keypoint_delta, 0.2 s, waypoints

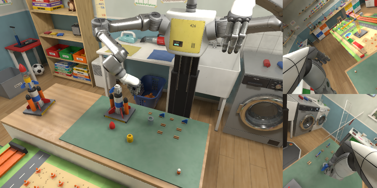R -48 616 839, 2 100 7, 98 -1 -18, 0, tips 17 43 134, 18 59 136, 7 48 68, -11 46 60. L 310 234 625, 0 100 0, 39 0 92, 104, tips 9 10 133, 25 -112 135, 7 -113 135, -11 -113 131. Base. Camera 830, -1 59 81, 100 1 0

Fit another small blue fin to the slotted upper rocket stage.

R466480501494500497494500508t501510497i501488496m500500500r500499501 L501501500 B500500500
